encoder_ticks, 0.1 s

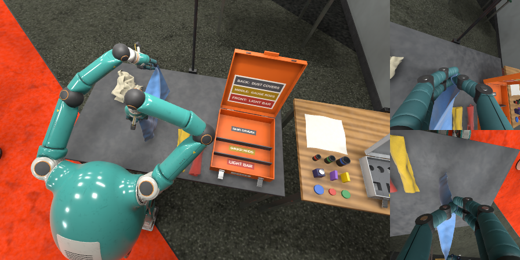R joints 150 73 -55 113 128 -103 -11, 360 -110 328, 20 23 -95, -17 97 20, 0, tips 0 -5 146, 12 4 146, -12 5 148. L joints 148 29 -71 45 -88 75 -29, 692 -100 326, 54 -37 -76, 1 -90 45, 0, tips 0 1 145, 12 -2 145, -12 -6 147. Torso joints 318. Base. Camera -64 -411 1124, 46 4 -89, 17 -98 5
3755,2878,1428,3330,3500,871,1922,0,0,-5,146,12,4,146,-12,5,148,3727,2375,1238,2560,1043,2903,1716,0,0,1,145,12,-2,145,-12,-6,147,318,0,0,2048

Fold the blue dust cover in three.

3755,2878,1428,3330,3500,871,1922,0,0,9,139,12,-5,142,-12,-9,142,3727,2376,1238,2560,1043,2903,1715,1,0,-27,125,12,18,134,-12,18,134,318,0,0,2048
